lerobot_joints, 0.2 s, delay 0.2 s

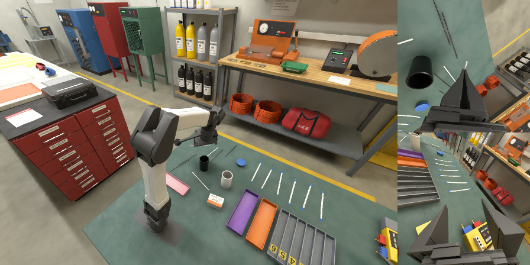R joints -54 18 126 67 20 22, 311 -364 114, 66 69 -30, 71 -43 56, 75. L joints 6 7 107 48 108 -44, 408 343 95, 32 27 -91, 67 62 42, 2. Camera -86 42 656, 67 38 -64, 49 -87 0
{"right_j1.pos": -54.0, "right_j2.pos": 17.8, "right_j3.pos": 125.8, "right_j4.pos": 66.8, "right_j5.pos": 20.3, "right_j6.pos": 22.2, "right_grip.pos": 100, "left_j1.pos": 6.3, "left_j2.pos": 7.5, "left_j3.pos": 106.9, "left_j4.pos": 47.8, "left_j5.pos": 107.6, "left_j6.pos": -44.0, "left_grip.pos": 2}

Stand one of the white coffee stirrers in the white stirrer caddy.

{"right_j1.pos": -54.0, "right_j2.pos": 17.8, "right_j3.pos": 125.8, "right_j4.pos": 66.8, "right_j5.pos": 20.3, "right_j6.pos": 22.2, "right_grip.pos": 100, "left_j1.pos": 14.9, "left_j2.pos": 6.2, "left_j3.pos": 107.7, "left_j4.pos": 50.1, "left_j5.pos": 115.4, "left_j6.pos": -51.0, "left_grip.pos": 0}
